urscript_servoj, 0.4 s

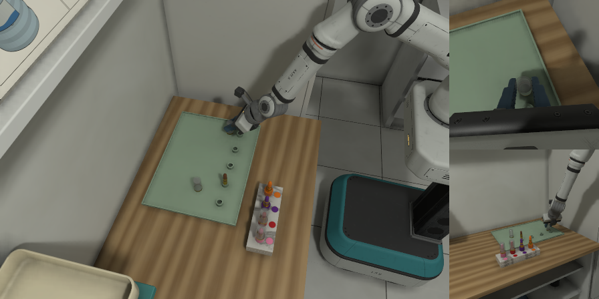R joints -16 57 98 -124 21 -32, 726 123 803, 64 -13 -76, -20 -98 -1, 25. Torso joints 536. Camera 513 875 1713, 18 -57 -80, -96 -28 -1
servoj([-0.2810, 0.9918, 1.7158, -2.1636, 0.3695, -0.5587])
rq_move(198)
set_torso([0.536])

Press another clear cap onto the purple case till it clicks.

servoj([-0.3120, 0.8941, 1.7818, -2.0953, 0.3528, -0.6339])
rq_move(255)
